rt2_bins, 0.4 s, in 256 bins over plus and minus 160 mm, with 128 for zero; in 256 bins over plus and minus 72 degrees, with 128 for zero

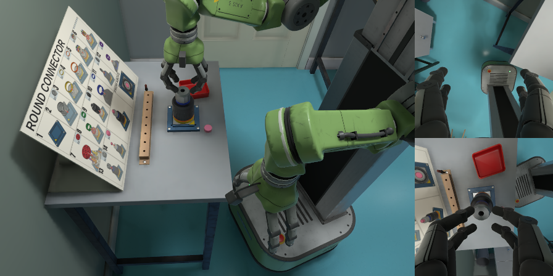R 420 -186 149, 0 0 -100, -90 43 -1, 30, tips 19 -24 146, 18 22 145, -18 22 145, -18 -22 145. L 404 201 154, 0 0 -100, 0 -100 0, 126, tips 18 74 147, 18 -74 147, -18 -74 147, -18 74 147. Base. Camera 627 383 749, -26 -52 -81, -92 40 4

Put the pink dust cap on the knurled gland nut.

0 91 163 105 129 128 84 187 128 127 128 128 129 129 128 129 129 128 127 129 128 128 128 128 128 128 0 128 128 128 128 128 128 128 128 128 128 128 128 128 128 128
